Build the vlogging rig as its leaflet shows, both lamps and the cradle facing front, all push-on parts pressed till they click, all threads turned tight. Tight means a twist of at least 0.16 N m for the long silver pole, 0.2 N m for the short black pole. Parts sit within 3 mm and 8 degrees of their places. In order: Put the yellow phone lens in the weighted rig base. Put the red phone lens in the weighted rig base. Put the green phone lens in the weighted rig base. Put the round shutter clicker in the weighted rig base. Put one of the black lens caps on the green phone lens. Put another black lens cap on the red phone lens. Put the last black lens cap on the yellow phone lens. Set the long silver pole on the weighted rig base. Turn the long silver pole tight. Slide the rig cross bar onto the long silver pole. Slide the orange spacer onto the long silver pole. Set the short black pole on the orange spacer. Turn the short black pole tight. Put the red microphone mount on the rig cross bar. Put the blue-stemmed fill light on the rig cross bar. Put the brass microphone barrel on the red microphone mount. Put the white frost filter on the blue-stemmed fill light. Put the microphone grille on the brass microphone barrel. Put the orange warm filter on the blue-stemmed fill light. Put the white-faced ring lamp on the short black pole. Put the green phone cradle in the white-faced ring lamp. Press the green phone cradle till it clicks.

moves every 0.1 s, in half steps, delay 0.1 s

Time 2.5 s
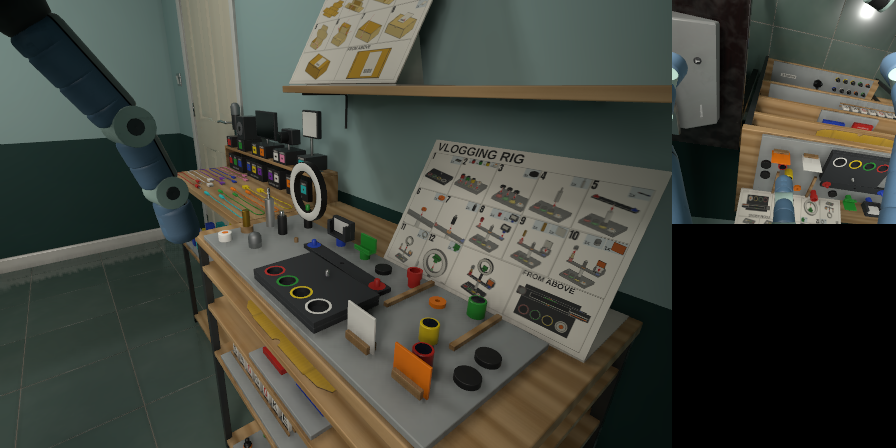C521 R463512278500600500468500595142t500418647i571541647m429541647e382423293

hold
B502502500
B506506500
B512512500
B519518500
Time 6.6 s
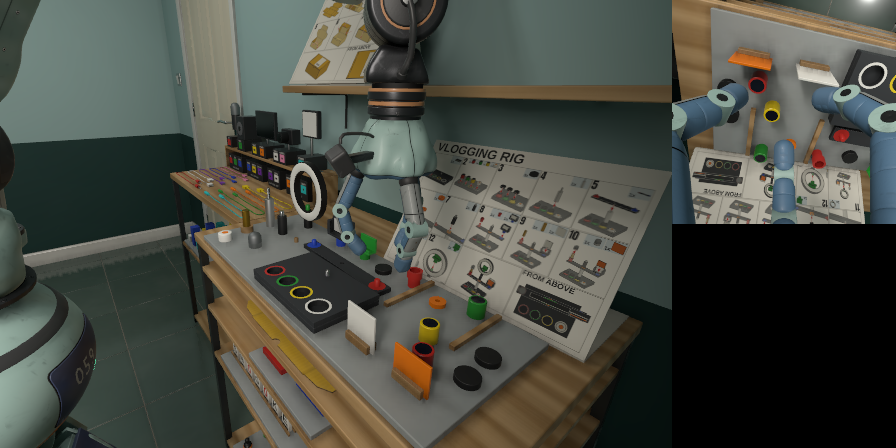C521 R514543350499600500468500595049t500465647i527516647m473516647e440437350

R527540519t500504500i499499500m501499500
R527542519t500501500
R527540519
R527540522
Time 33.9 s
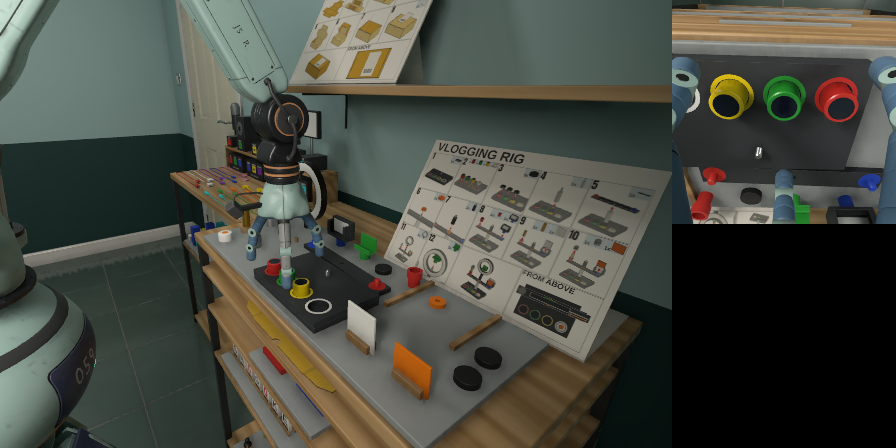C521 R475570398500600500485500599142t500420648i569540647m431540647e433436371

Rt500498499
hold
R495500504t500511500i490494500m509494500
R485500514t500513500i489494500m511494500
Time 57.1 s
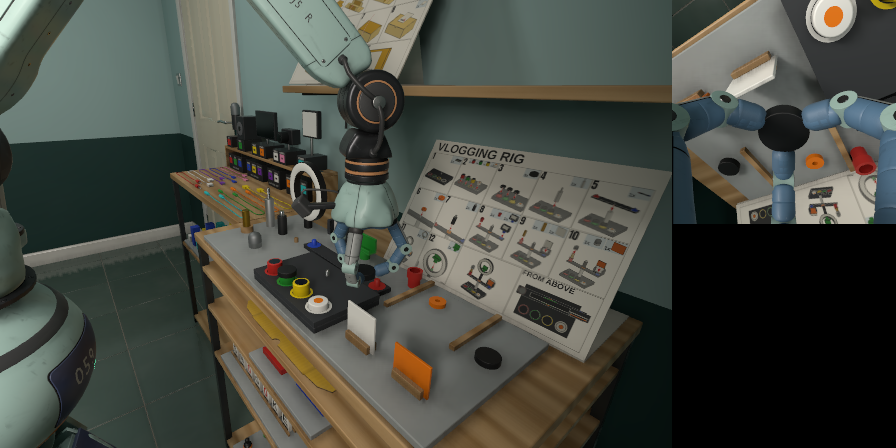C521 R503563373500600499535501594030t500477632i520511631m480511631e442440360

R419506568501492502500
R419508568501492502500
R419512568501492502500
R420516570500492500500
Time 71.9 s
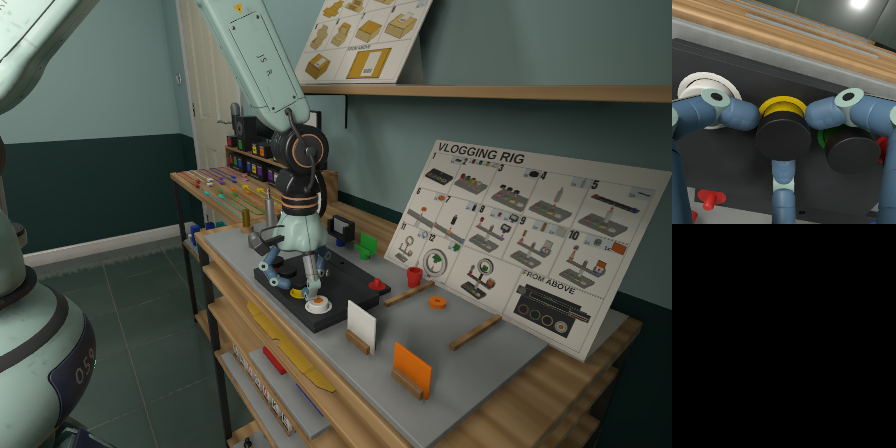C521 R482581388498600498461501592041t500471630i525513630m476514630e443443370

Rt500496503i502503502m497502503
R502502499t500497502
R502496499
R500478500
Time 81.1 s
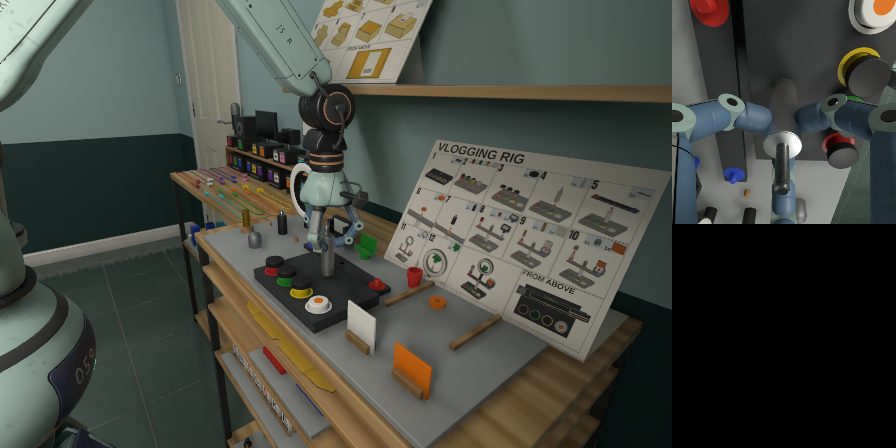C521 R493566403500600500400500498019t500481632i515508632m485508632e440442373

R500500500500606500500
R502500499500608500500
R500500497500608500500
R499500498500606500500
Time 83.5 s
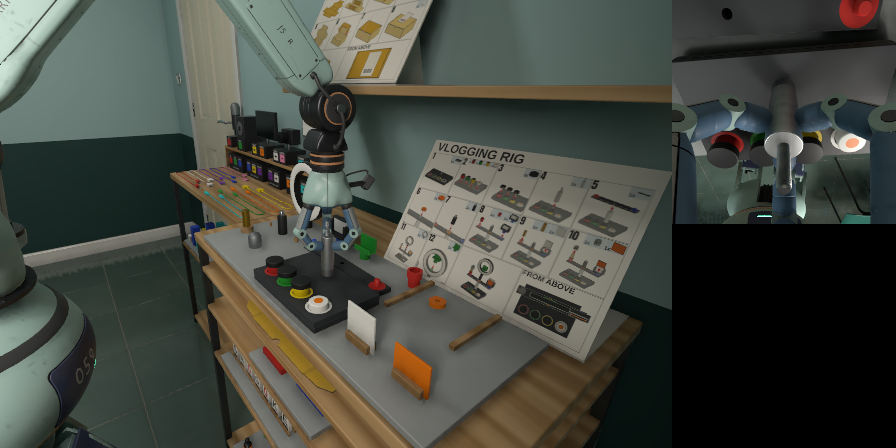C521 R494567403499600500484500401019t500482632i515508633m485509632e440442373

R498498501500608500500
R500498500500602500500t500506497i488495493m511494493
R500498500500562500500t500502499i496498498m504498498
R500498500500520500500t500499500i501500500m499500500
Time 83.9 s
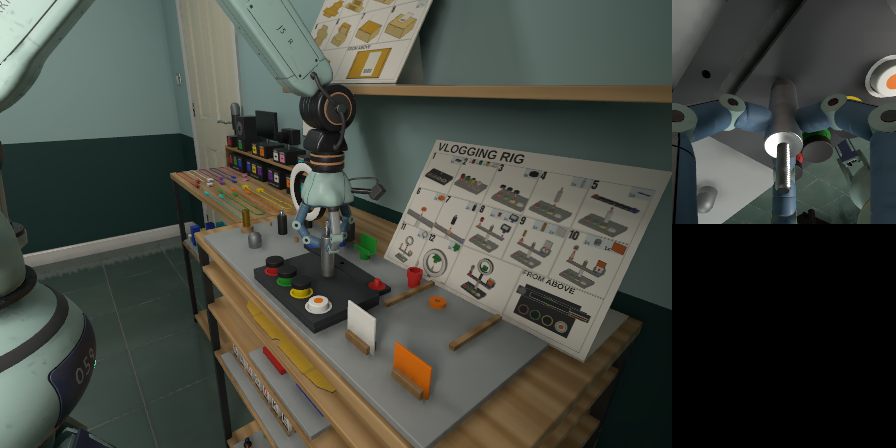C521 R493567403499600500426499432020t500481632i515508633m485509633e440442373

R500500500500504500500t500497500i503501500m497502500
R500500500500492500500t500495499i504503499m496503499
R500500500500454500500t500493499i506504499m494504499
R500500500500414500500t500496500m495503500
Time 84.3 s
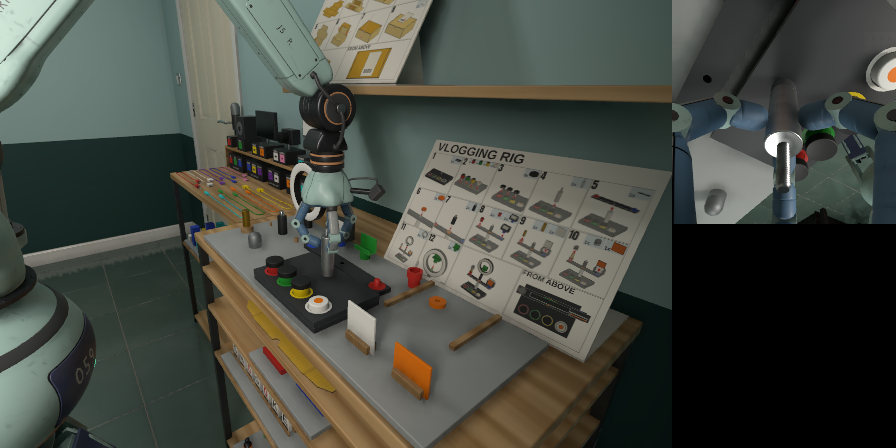C521 R494566403500600500435500424030t500476632i519511632m481511632e440442373

R500500500500394500500i502502500m497501500
R500500500500390500500
R500500500500392500500
R500500500500392500500
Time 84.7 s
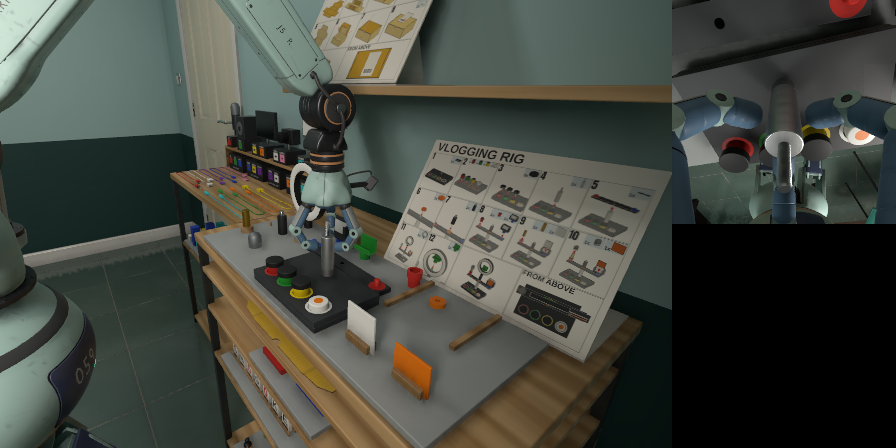C521 R494566403500600500510500401035t500474632i522513632m478513632e440442373

R500500500500390500500
R500500500500392500500
R500500500500390500500
R500500500500390500500
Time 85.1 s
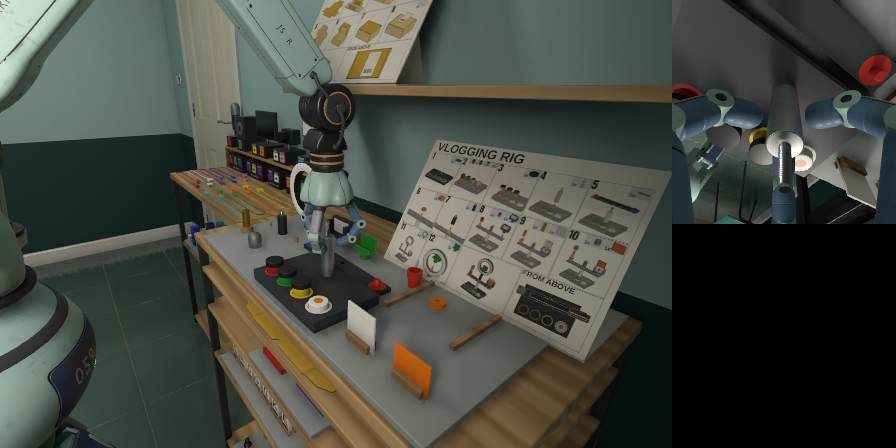C521 R493566403500600500580500440035t500475632i522513632m478513632e440442373

R500500500500390500500
R500500500500390500500
R500500500500392500500
R500500500500390500500
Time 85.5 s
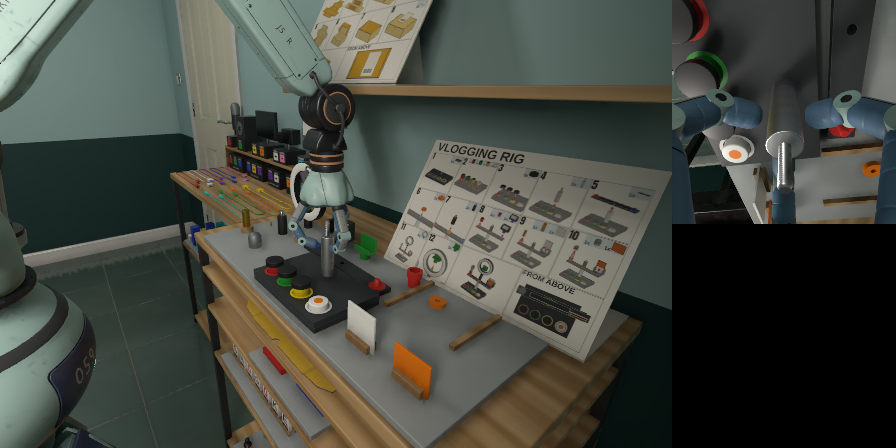C521 R493566403500600500598500518035t500475632i522513632m478513632e440442373

R500500500500390500500
R500500500500392500500
R500500500500390500500
R500500500500392500500
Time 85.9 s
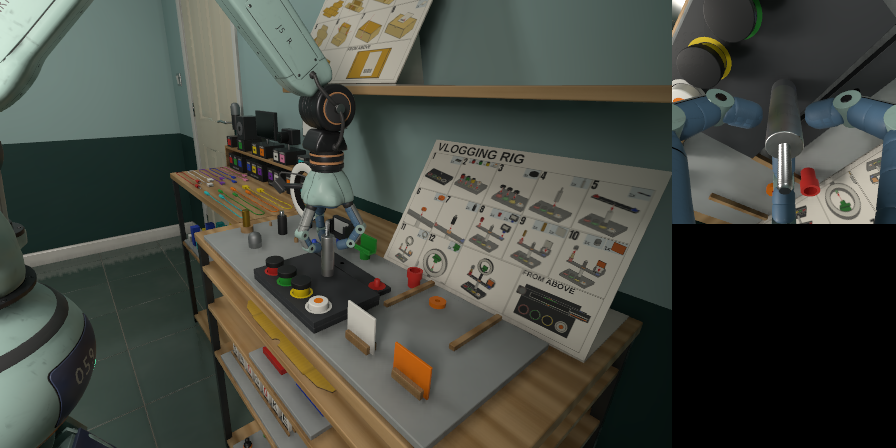C521 R493566403500600500552500585035t500475632i522513632m478513632e440442373

R500500500499392498500
R500500500499392498500
R500500500500390500500
R500500500500390500500
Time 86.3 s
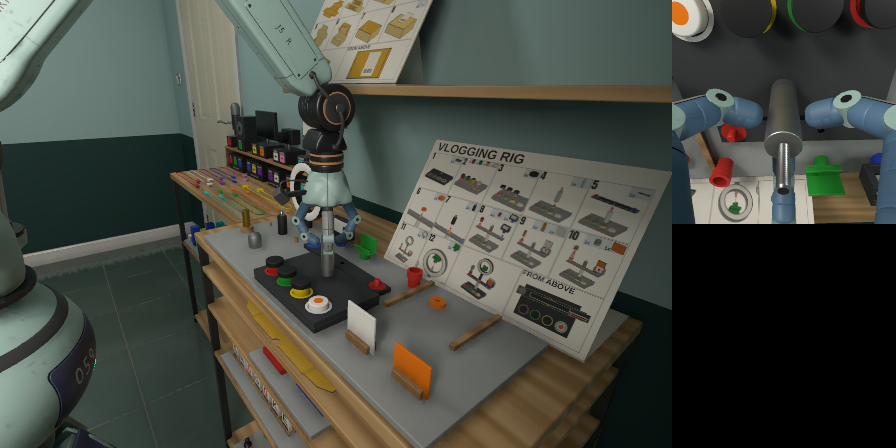C521 R493566403500600500473500596035t500475632i522513632m478513632e440442373

R500500500500392500500
R500500500500392500500
R500500500499390498500
R500500500499392498500t500506500i496497500m504498500
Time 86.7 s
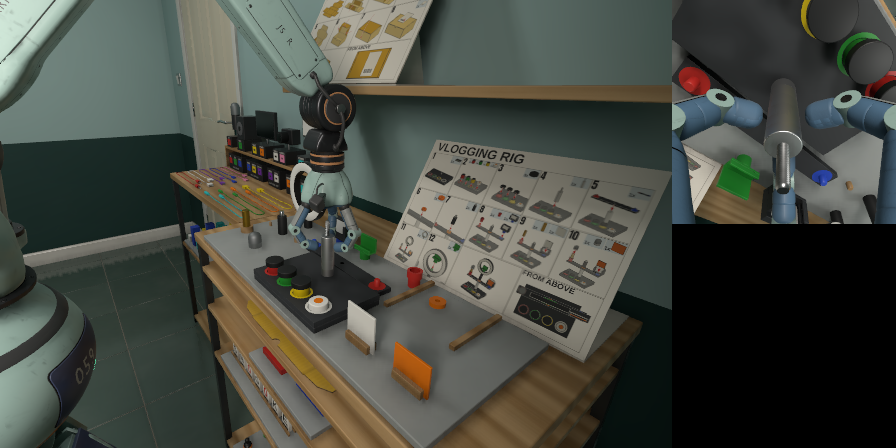C521 R494566403500600500411500546035t500475632i522513632m478513632e440442373

R500500500500392500500
R500500500500398500500i496497500m504498500
R500500500500436500500t500503500i496498500m504498500
R500500500500478500500t500503500i496498500m504498500
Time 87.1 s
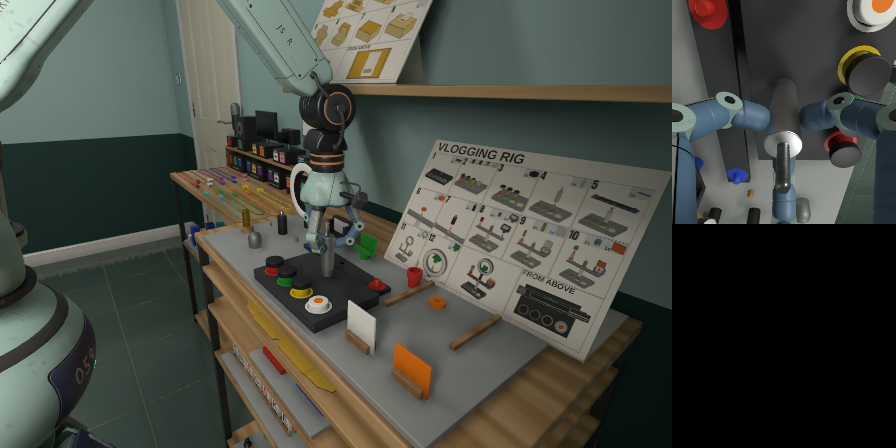C521 R494566403500600500402500479024t500480633i517510633m482510632e440442373

Rt500498500i496498500m504498500
Rt500499500i499499500m501500500
Rt500503497i495497496m505497496
Rt500508495i490494492m510494492
R500500500500508500500t500510494i487493490m513492490
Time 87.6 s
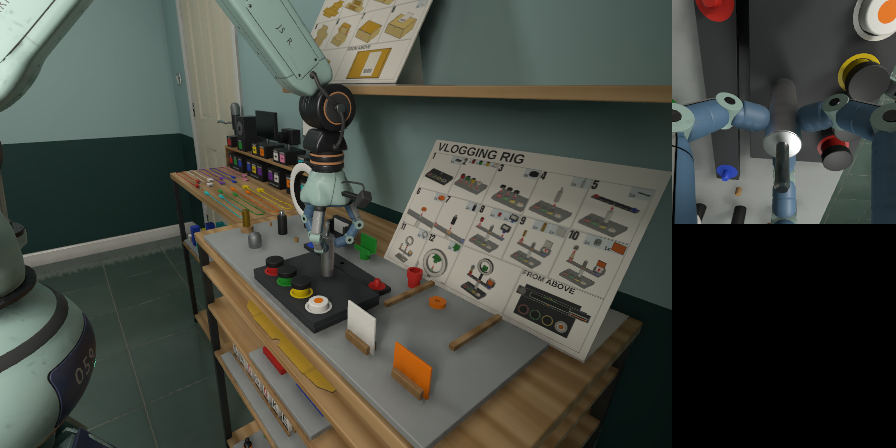C521 R493567403500600500402500478020t500481632i515509632m484509632e440442373

R500498500500546500500
R500498500500586500500t500508496m512493492
R500498500500604500500
R500498500500608500500
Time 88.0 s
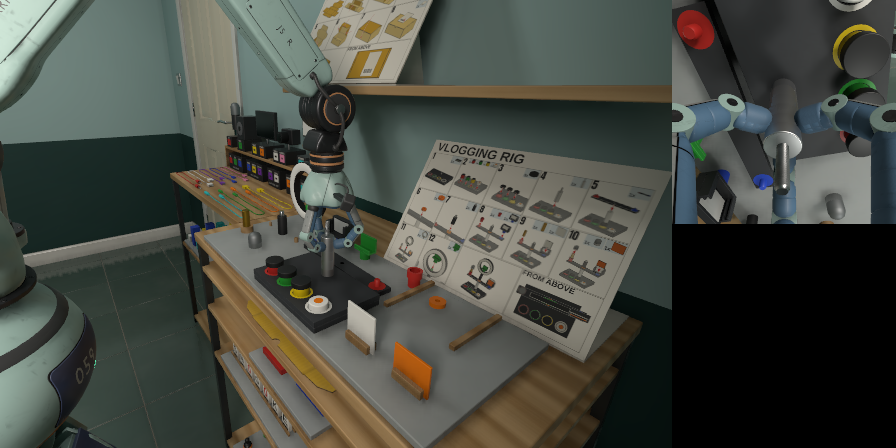C521 R493567403500600500405500531020t500482631i515508632m485509631e440442373

R500498500500610500500
R500498500500610500500
R499498498501610502500
R499498498501610502500
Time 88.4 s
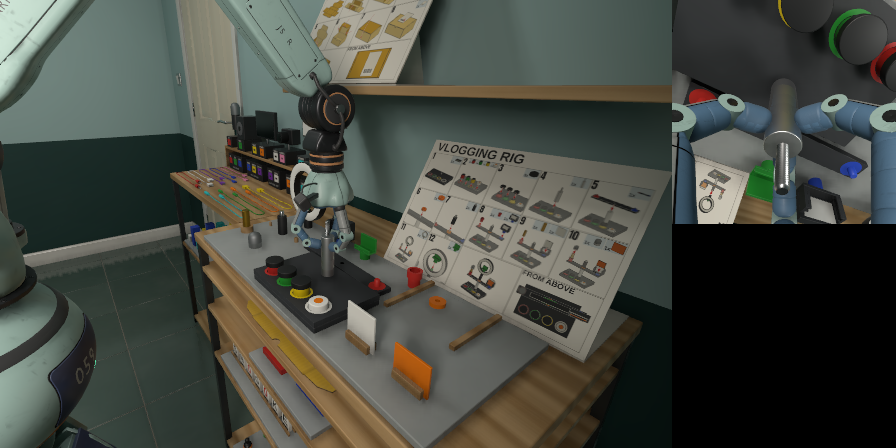C521 R494567403500600500459500591020t500482631i515508632m485509632e440442373

R499498498500610500500
R499498498500610500500
R499498498501610502500
R499498498501608502500
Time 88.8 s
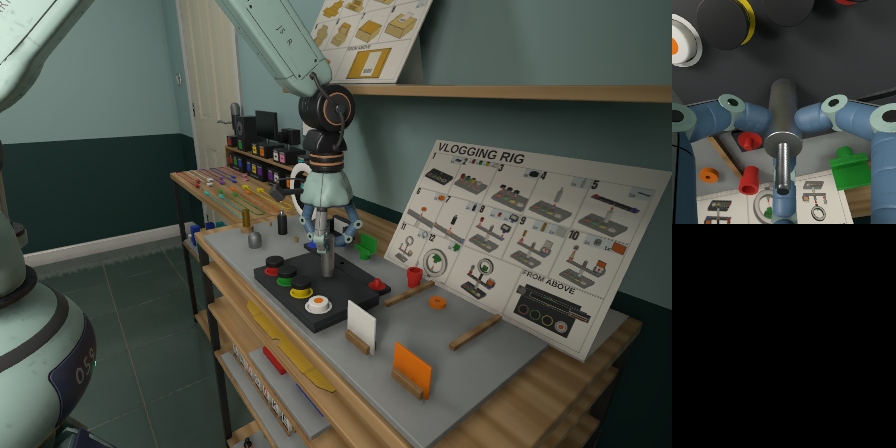C521 R494567403500600500539500592020t500482631i515509632m485509632e440442373

R499498498500610500500
R499498498500610500500
R499498498500610500500
R499498498500610500500
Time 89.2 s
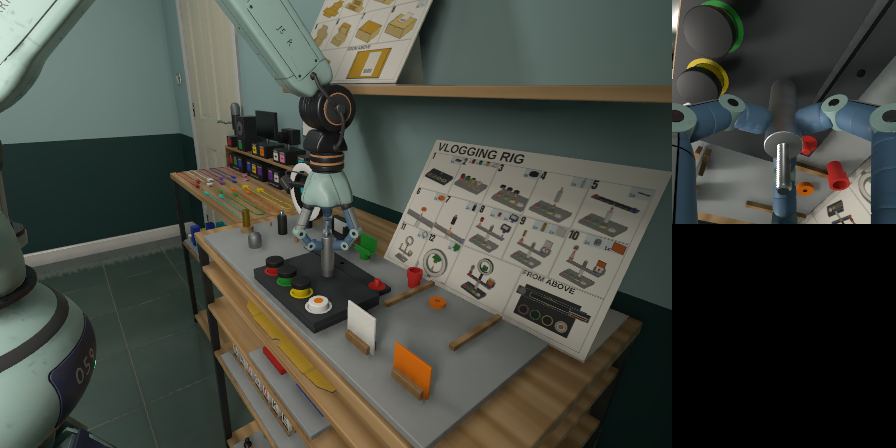C521 R494567403500600500594500534020t500482632i515509632m485509632e440442373

R497498500500610500500
R497498500502608499500
R499498498502610499500
R499498498500610500500
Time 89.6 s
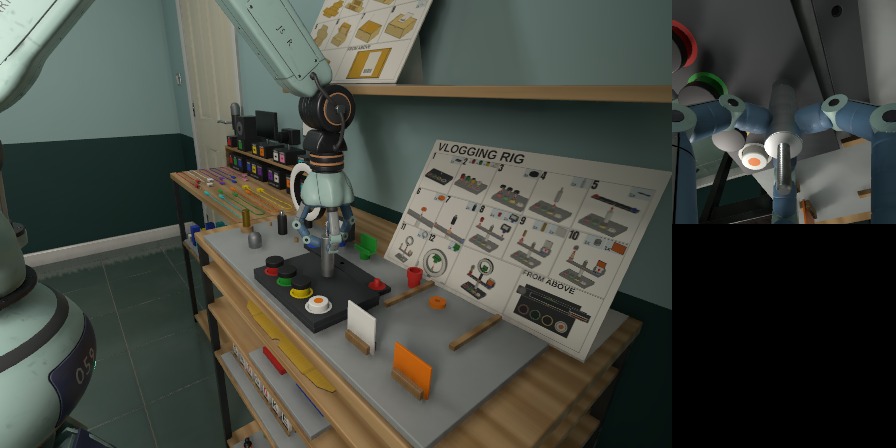C521 R494567403500600500588500453020t500482632i515509632m485509632e440442373

R497498500500608500500
R497498500500610500500
R497498500500608500500
R498498501500608500500
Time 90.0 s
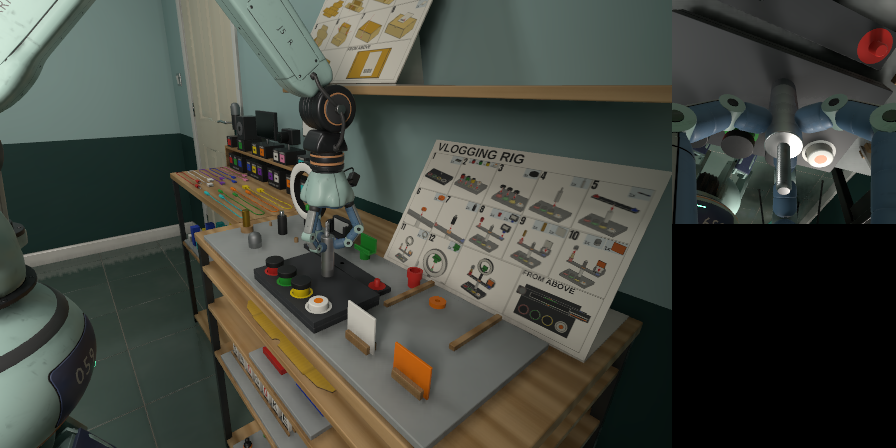C521 R494567403500600499525499403020t500482632i515508632m485510632e440442373

R498498501502608499500
R500496500502610499500i487494492
R500496500500610500500
R498498501500600500500t500506496i490496494m509494494
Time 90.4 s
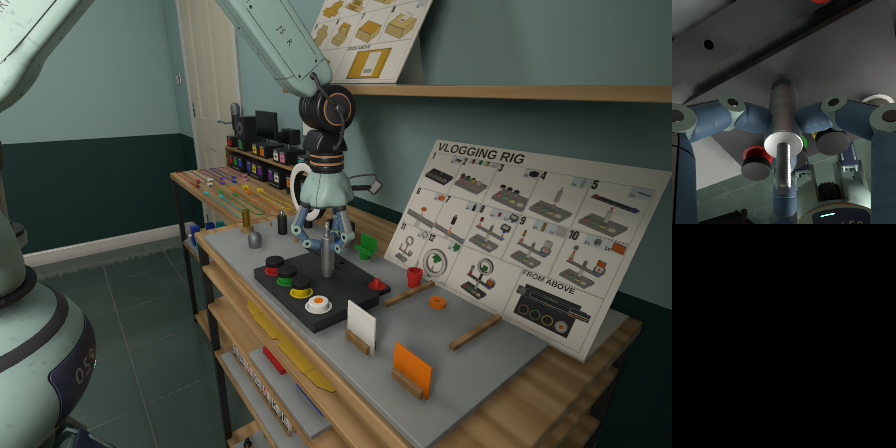C521 R494567403500600500446500416019t500482632i515509632m485509632e440442373

R498498501500562500500t500502499i496498498m503498498
R500498500500522500500t500499500i501500500m499501500
Rt500497500i503501500m497502500
R500498500500492500500t500495500i504502500m496502500
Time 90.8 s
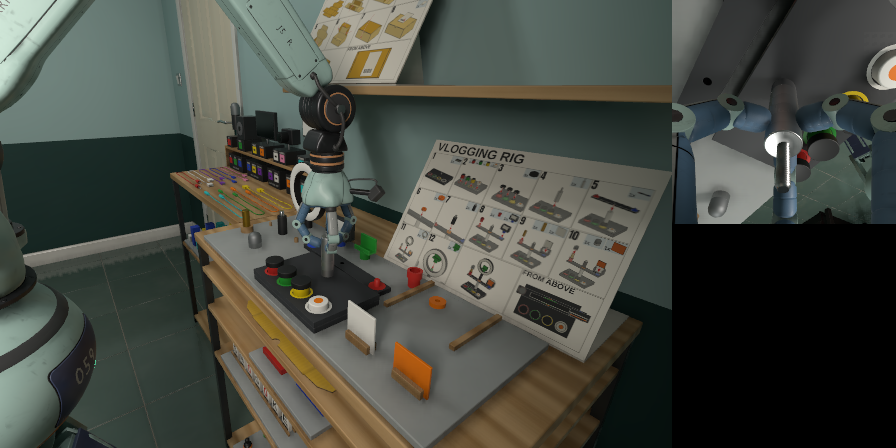C521 R494567403500600500425500434023t500480632i517509633m484511632e440442373

R500498500500454500500t500494500i505503500m494502500
R500500500500414500500t500496500i504503500m496502500
R500500500500396500500m497501500
R500500500500394500500
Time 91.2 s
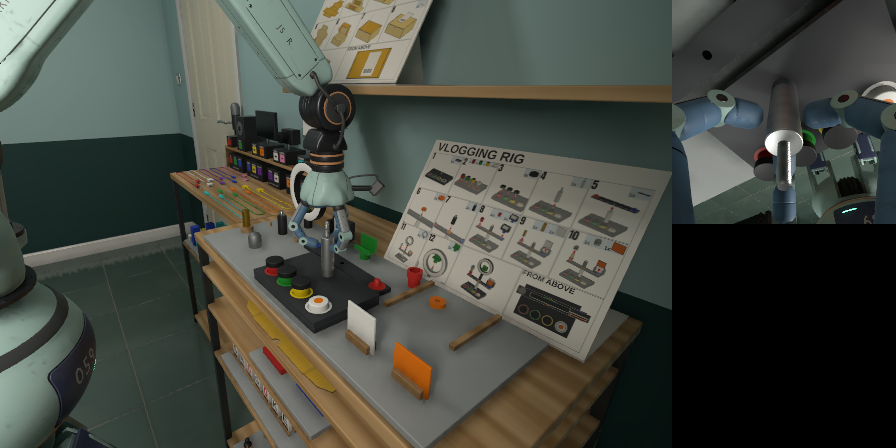C521 R494566403500600500470500405034t500475632i521512633m479513632e440442373

R499500498500390500500t500500501
R499500498499392498500
R500500500499392498500
R500500500500390500500
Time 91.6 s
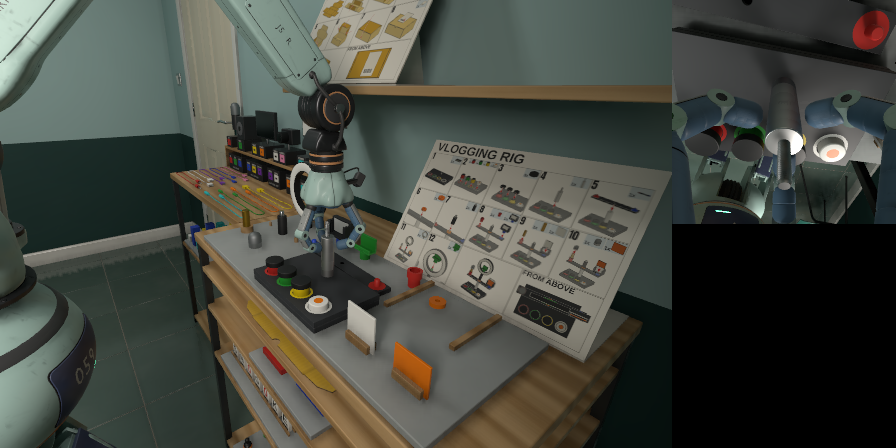C521 R493566403500600500549499413034t500475633i522513633m478513632e440442373

R500500500500390500500
R500500500500392500500
R500500500498392501500
R500500500498390501500
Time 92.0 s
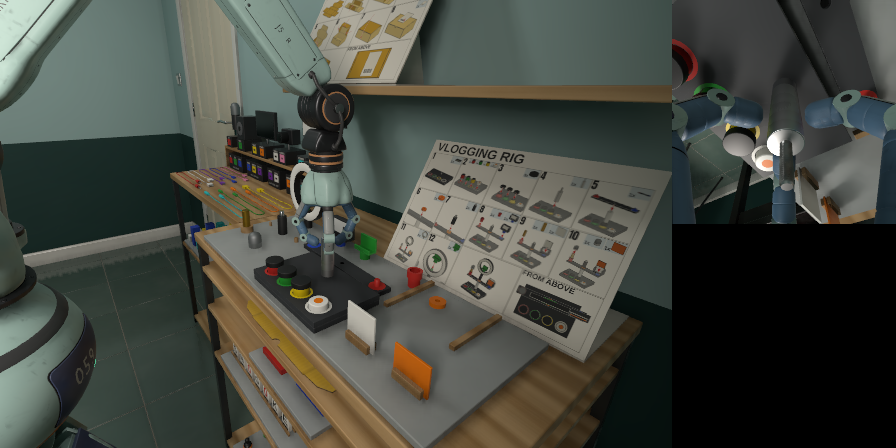C521 R493566403500600500597500477034t500475633i522513633m478513632e440442373

R500500500500390500500
R500500500500394500500
R500500500500390500500
R500500500500390500500
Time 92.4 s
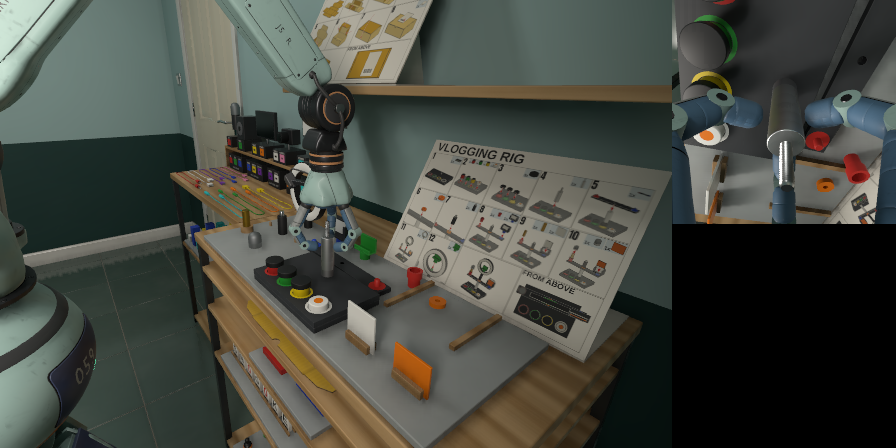C521 R493566403500600500583500556034t500475633i522513633m478513632e440442373

R500500500500392500500
R500500500500392500500
R500500500500390500500
R500500500500390500500
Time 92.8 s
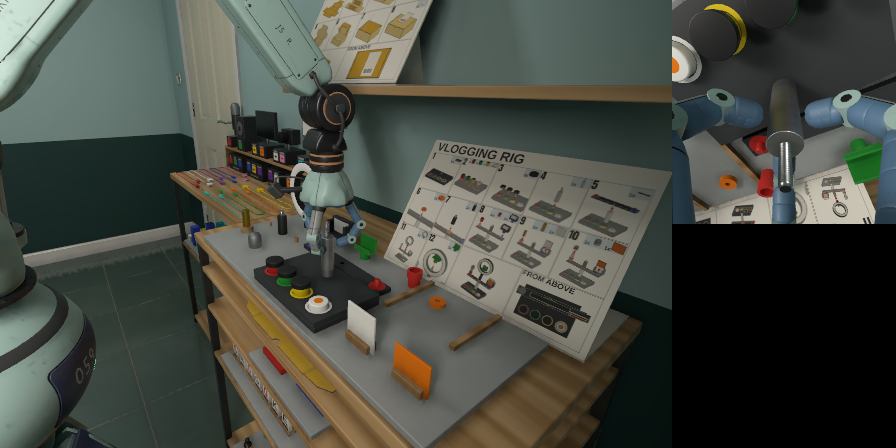C521 R493566403500600501514500599034t500475633i522513633m478513632e440442373

R500500500499392498500
R500500500499390498500
R500500500500390500500
R500500500500390500500
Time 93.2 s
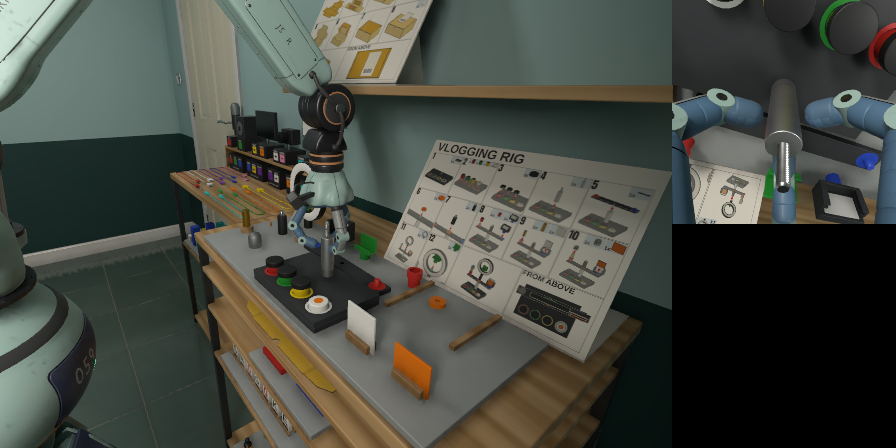C521 R493566403500600500437500578034t500475633i522513633m478513632e440442373

R500500500500392500500
R500500500500390500500t500506500i496498500m504498501
R500500500499390498500
R500500500499398498500i496498500m504498500
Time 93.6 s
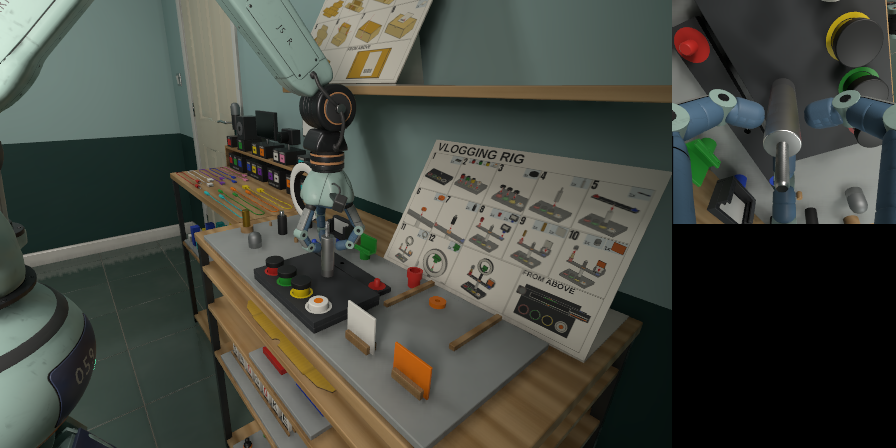C521 R493566403500600500400500507028t500479633i520511633m480512633e440442373

R500500500500436500500t500503500i496497500m505497500
R500500500t500498500i496497500m505497500
R500500500500496500500t500498499i496497500
Ri498499500m500500499
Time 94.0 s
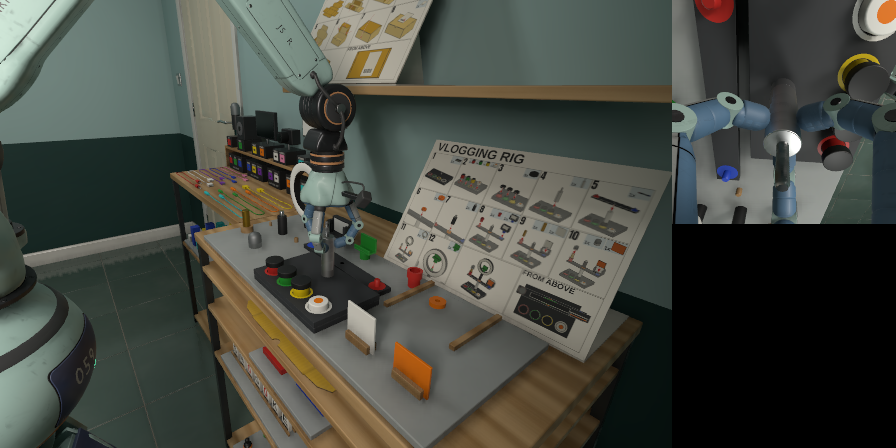C521 R493566403500600500402500478023t500479633i516509633m484509634e440442373

Rt500505498i495498497m505497496
Rt500509496i490495493m510494492
R500500500500508500500t500506497i493497495m508496495
R500500500500546500500i493496495m508495495
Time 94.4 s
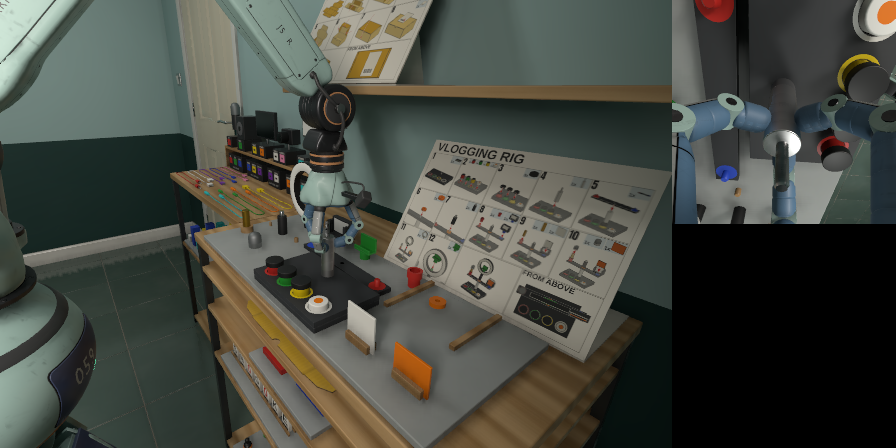C521 R493567403500600500402500480020t500481632i515508632m485509632e440442373

R500500500500588500500t500505497i492496494m509494494
R500498500500606500500t500506497i490495494m510494494
R500498500500608500500t500507496i489495493m512493492
R500498500500608500500t500508495i488494492m513492491
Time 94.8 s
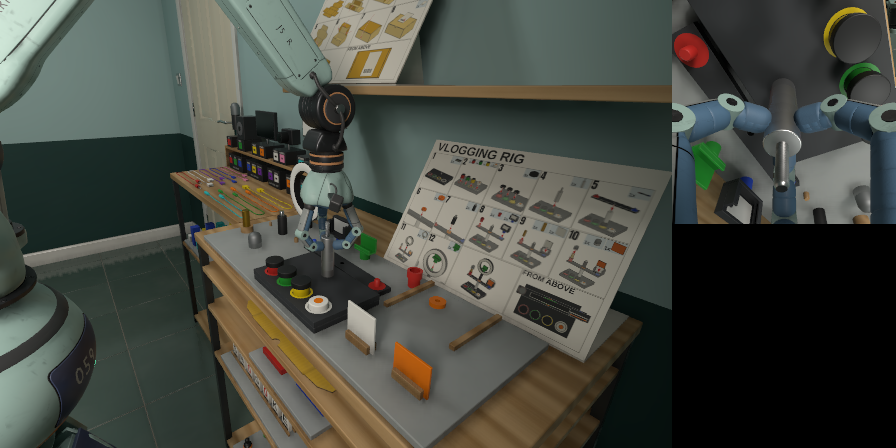C521 R493567403500600500414500551020t500481632i515508632m485509632e440442373

R500498500500608500500t500509495i487494491
R500498500500608500500
R502498499500610500500
R500498497503608500500
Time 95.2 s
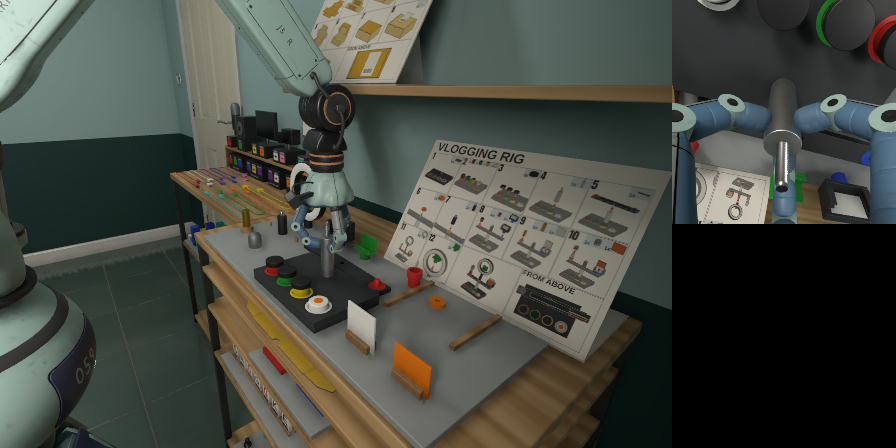C521 R493567403500600499478500598019t500482632i515508632m485509632e440442373

R499498498502610499500
R499498498500610500500
R499498498501610502500
R499498498501608502500
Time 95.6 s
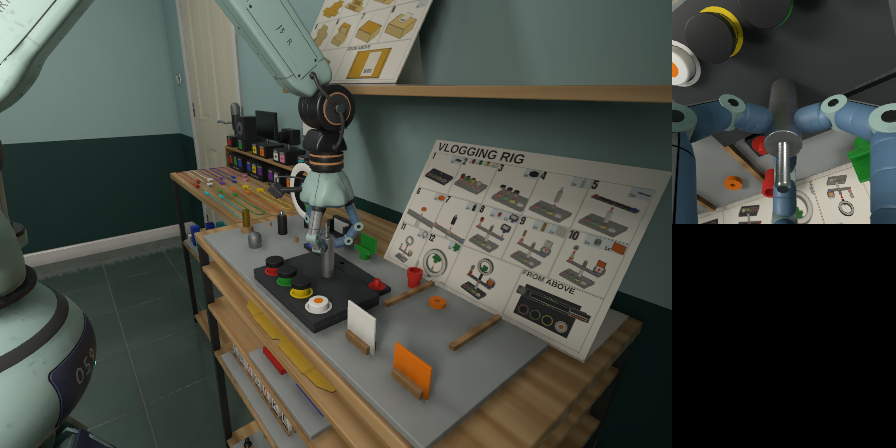C521 R494567403500600500558500582019t500482632i515509632m485510632e440442373

R499498498500608500500
R499498498500610500500
R499498498500610500500
R499498498500612500500
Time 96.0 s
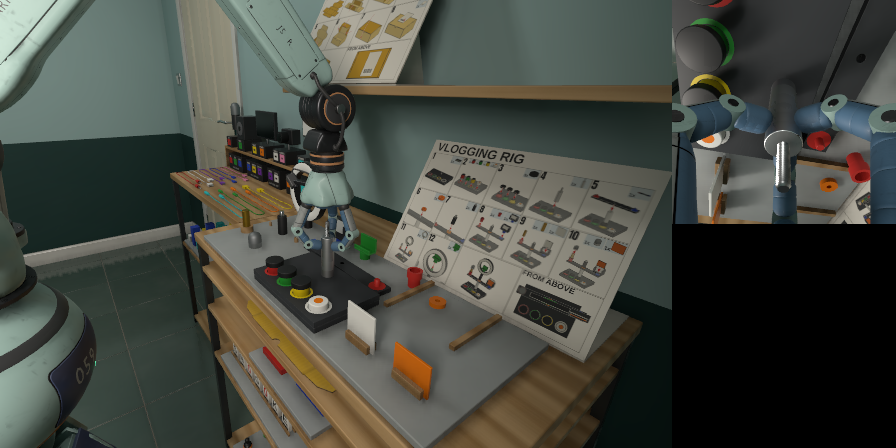C521 R494567403500600500599500514019t500482632i515508632m485510632e440442373

R499498498500610500500
R499498498502610499500
R499498498502608499500
R497498500500608500500
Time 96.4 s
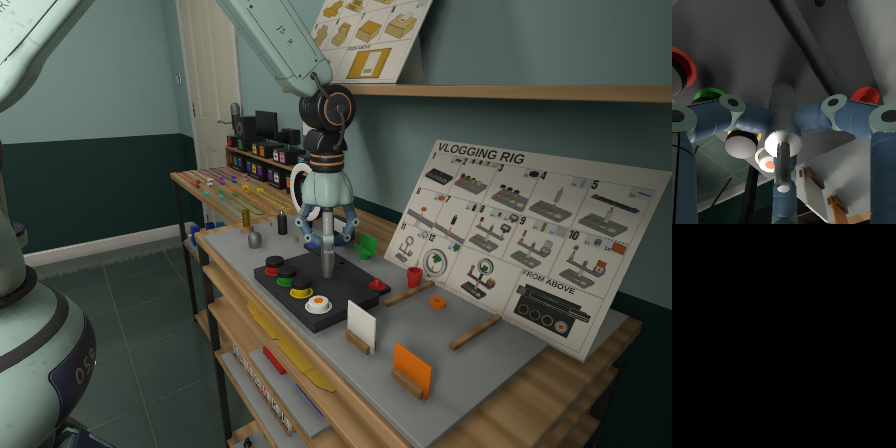C521 R494567403500600500577500436019t500482632i515508632m485510632e440442373

R497498500500608500500
R497498500500608500500
R497498500500610500500
R497498500500610500500
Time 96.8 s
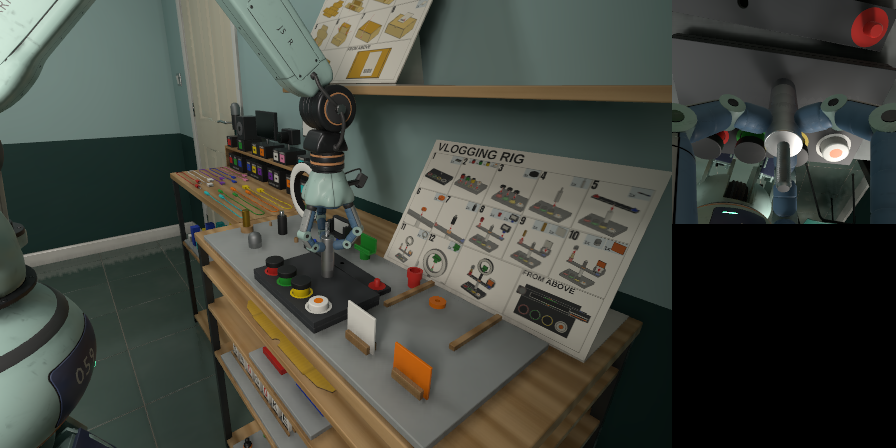C521 R494567403500600499505500400019t500482632i515508632m485510632e440442373

R497498500500608500500
R497498500500610500500
R498498501500604500500t500506496i489496494m510493493
R498498501500564500500t500502499i496499498m504498498
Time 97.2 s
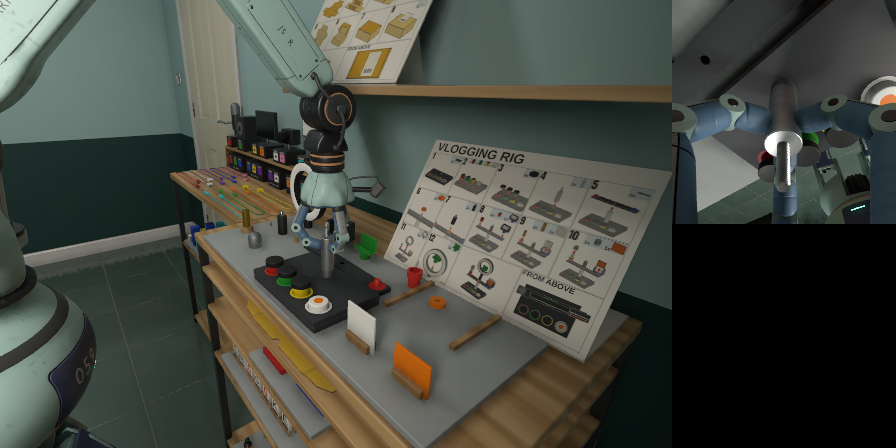C521 R494567403499600500431499427019t500482632i515508632m485510632e440442373

R498498501500520500500t500499500i501500500m499500500
Rt500497500i503501500m497502500
R500498500500492500500t500495500i504502500m495502500
R500498500500454500500t500494500i505504500m494503500
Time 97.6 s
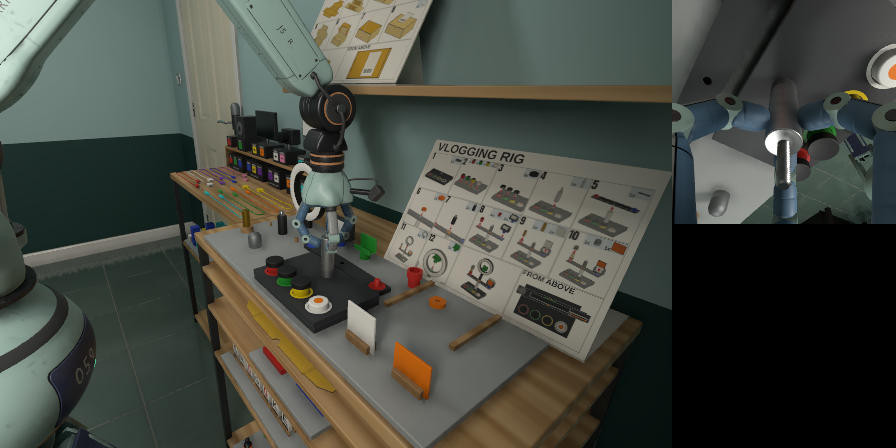C521 R493566403499600500426499432026t500479632i518509633m483511633e440442373

R500500500500414500500m495502500
R500500500500394500500t500498501
R500500500500392500500m499500500
R500500500500392500500t500501500
